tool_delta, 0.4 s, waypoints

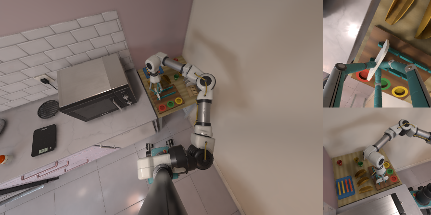R -38 827 486, 7 98 -18, 93 0 37, 1, tips 0 -9 199, 5 4 198, -2 5 198. Base. Camera 1815, 0 92 38, 100 0 0

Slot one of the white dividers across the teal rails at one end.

R506500529500500500532t500524490i473483485m526482484 B500500500
